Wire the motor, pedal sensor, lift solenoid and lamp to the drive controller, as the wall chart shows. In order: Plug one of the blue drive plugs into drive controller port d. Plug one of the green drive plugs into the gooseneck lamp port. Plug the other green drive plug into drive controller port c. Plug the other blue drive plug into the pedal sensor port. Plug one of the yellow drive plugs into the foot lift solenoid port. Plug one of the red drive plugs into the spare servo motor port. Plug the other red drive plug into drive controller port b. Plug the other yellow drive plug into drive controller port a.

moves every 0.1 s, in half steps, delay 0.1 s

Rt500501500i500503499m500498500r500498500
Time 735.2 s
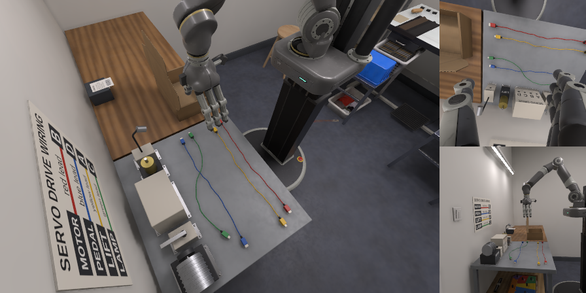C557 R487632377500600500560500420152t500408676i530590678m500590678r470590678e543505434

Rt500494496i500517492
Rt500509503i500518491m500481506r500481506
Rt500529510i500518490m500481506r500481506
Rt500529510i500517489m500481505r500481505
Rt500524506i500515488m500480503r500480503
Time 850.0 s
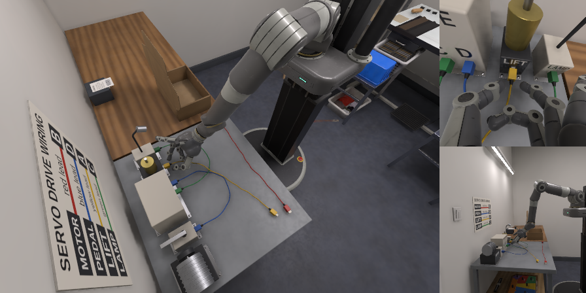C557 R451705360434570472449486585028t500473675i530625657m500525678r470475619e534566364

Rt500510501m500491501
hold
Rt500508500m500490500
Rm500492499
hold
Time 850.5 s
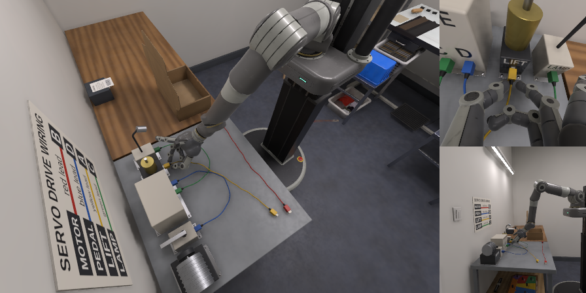C557 R451705360434570472449486585010t500482676i530625657m500515679r470475619e534566364

hold
hold
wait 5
R496500498
R490498494
R488498492
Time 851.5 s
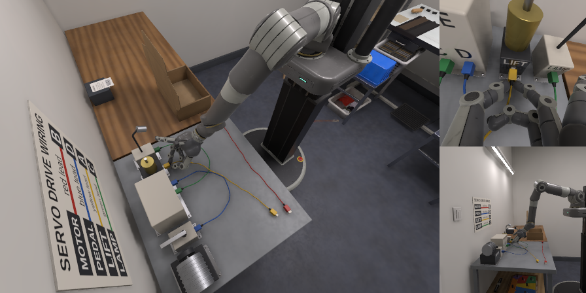C557 R450705360434570472449486585005t500483676i530625657m500511678r470475619e534566364

R486496492t500501500
R482496490t500502500m500499500
R480496486
R478496486
R480498488500500502500t500503500e502508496
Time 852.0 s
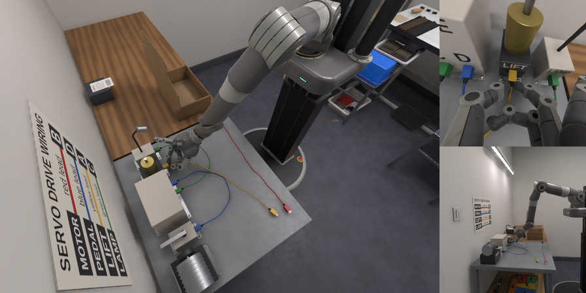C557 R449705359435571473449485585005t500483676i530625657m500511678r470475619e533566365

R480496486e504508494
R482498488
hold
R484496490
R496496498
R508496504
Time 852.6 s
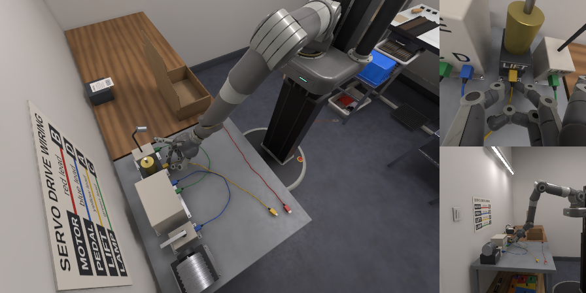C557 R449705359435571473449485585005t500484676i530625657m500512678r470475619e534567364

R508498506t500499500
Rt500498499m500498499
R502500502t500499500
Rm500501500
Rm500501500
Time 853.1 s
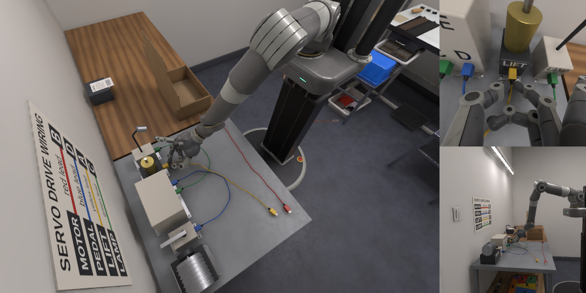C557 R450704360434570473449485585004t500483676i530625657m500510678r470475619e534566364

hold
Rt500490500m500509500
hold
Rm500510500
Rm500508500
hold
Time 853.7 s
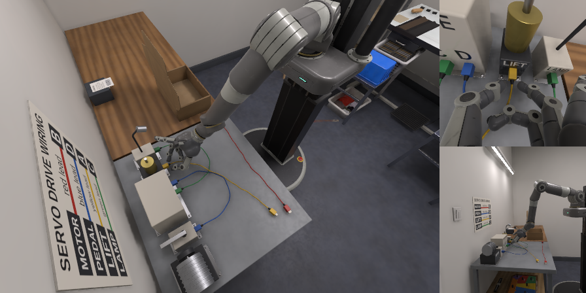C557 R450704360434570473449485585023t500474676i530625657m500520678r470475619e534566364

hold
hold
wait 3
R512486506
R528470510500498500500
R554460506500492500500e524456502
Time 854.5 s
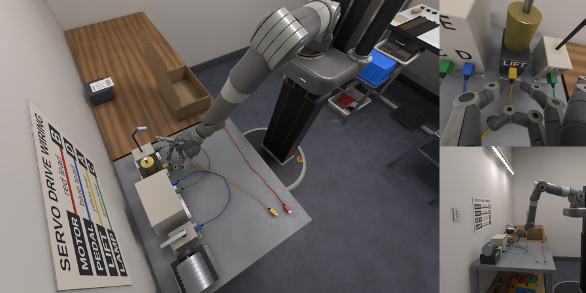C557 R451703360434570473449485585028t500473676i530625657m500525678r470475619e535565364

R574460498498484500500e528452502
R582472486498474498500e518462506
R582486476498466498500e508474506
R580494470496464498500e502486506
R580500466496462496500e500492504
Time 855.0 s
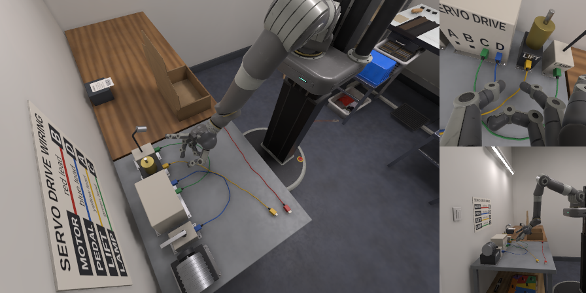C557 R470695358441570460434486574028t500473676i530625657m500525678r470475619e540554365

R578500466496462496500e500496502
R578500466496464496500
R578502466498462496500
R578500464498462496500e504498498
R578500464498462496500e510500494
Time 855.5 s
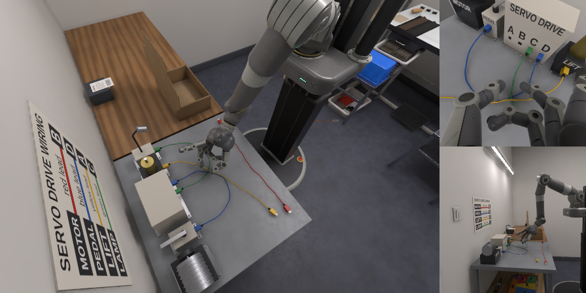C557 R493695349460570442413490547028t500473676i530625657m500525678r470475619e542552365

R578502464498462496500e510502494
R576502466498464494500e512500492
R576500466498464494500e514500492
R578500464498462496500e518500490
R578500464500464496500e524500488
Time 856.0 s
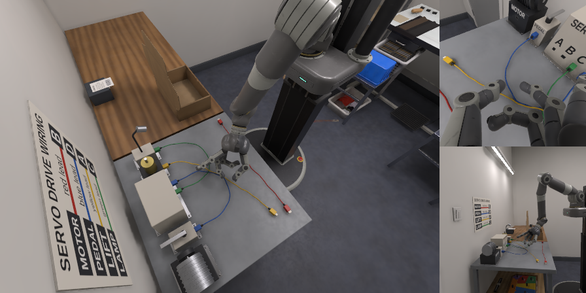C557 R515695339485571431401493515028t500473676i530625657m500525678r470475619e546552363

R576500464500464496500e526498488
R576500462500464496500e528500488
R576500462500464496500e530498488
R576498464500464496500e534498486
R576500464502462496500e536500486
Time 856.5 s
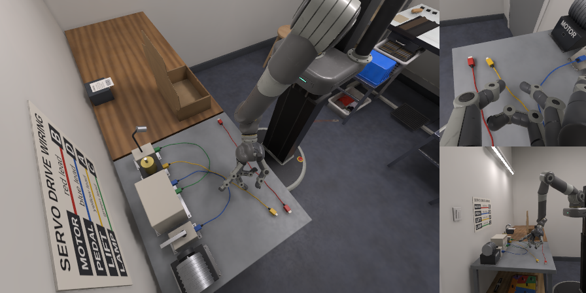C557 R537695329511571430402496481028t500473676i530625657m500525678r470475619e554552359

R578502462502464496500e536502486
R582508460500470496500e540506484
R586516460502476496500e544512482
R578524466e540518482
R562530474500496500500e534524482
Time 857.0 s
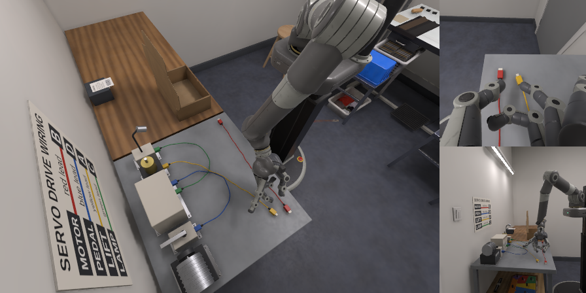C557 R560697318534571438412500452028t500473676i530625657m500525678r470475619e565553355

R542528484e520524486
R524520492e512520490
R508510496
R502504500
hold
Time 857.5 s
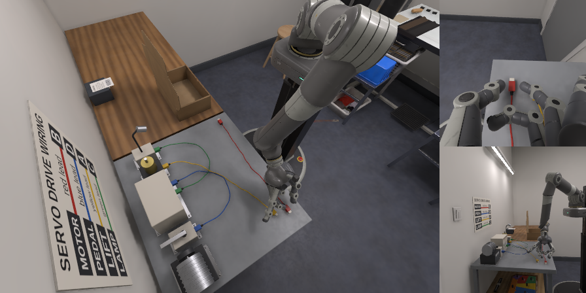C557 R571703314535571439413500450028t500473676i530625657m500525678r470475619e571558351

hold
hold
R498512500500498500500
R498526500500496500500
R500530500
R500528500
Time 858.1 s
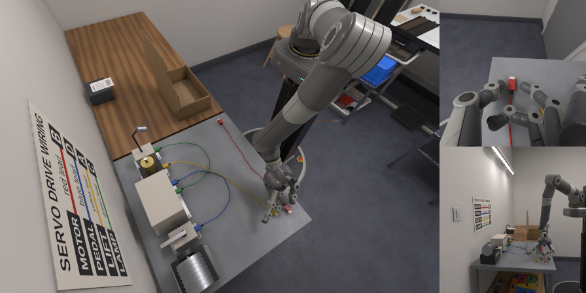C557 R570707314536571440414500449028t500473676i530625657m500525678r470475619e570561351

R500520500
R500512500
R500504500
hold
hold
hold
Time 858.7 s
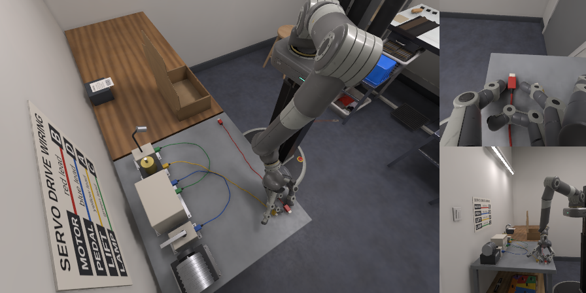C557 R571711314536571439414500449028t500473676i530625657m500525678r470475619e568566349

hold
Rt500510500m500485496
hold
Rm500485496
Rt500507499m500486495
Rt500511498m500485494
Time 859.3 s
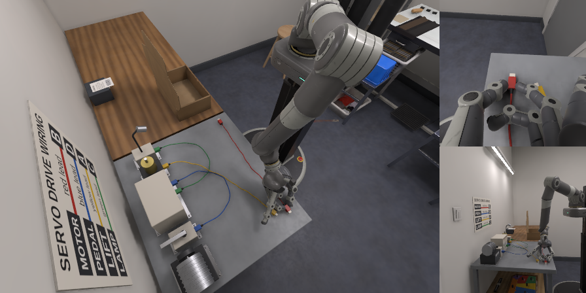C557 R571711314536571439414500449012t500479677i530625657m500515676r470475619e568566349

Rt500515496
Rt500518494
Rt500521491
Rt500522489m500484493
hold
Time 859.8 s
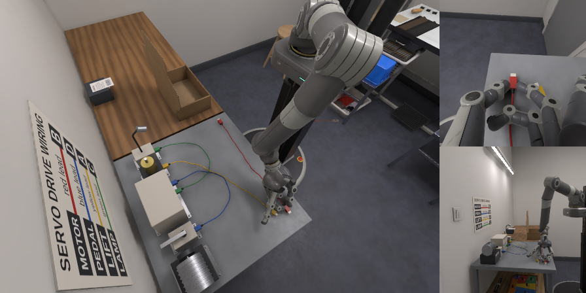C557 R571711314536571440414500449011t500483677i530625657m500517677r470475619e568566349

hold
hold
hold
R496482504e504486504
R492462508500502500500e506466510
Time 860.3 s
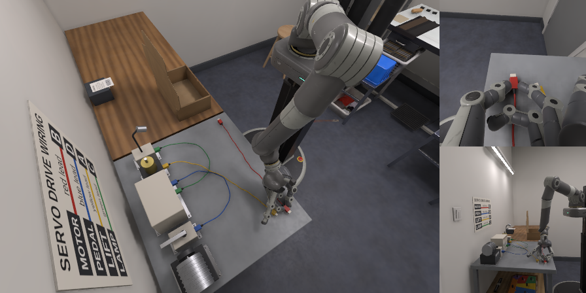C557 R571710314536571440414500449011t500486675i530625657m500520677r470475619e568566349

R482446506498514500500e506450516
R472442500498526502500
R466454490498532502500
R464470480498536502500
R460482474500536504500e518480506
